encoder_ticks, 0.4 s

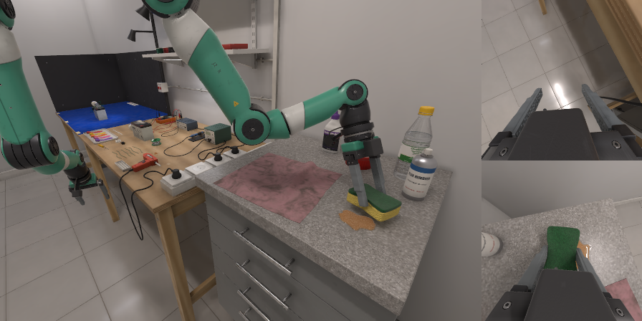R joints 85 23 89 155 99 -120, -68 -627 920, -41 -21 -89, -46 89 0, 53. L joints 26 -13 83 0 -47 0, 237 314 707, 34 17 -92, 44 -90 0, 80. Torso joints 352. Base. Camera -511 -346 1236, 90 5 -43, 4 -100 -4
3018,2304,3061,3806,3180,687,53,2341,1895,2990,2047,1514,2050,80,352,0,0,2048

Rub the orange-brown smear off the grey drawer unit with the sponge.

3021,2307,3053,3804,3175,689,51,2340,1895,2990,2046,1515,2051,80,352,0,0,2048
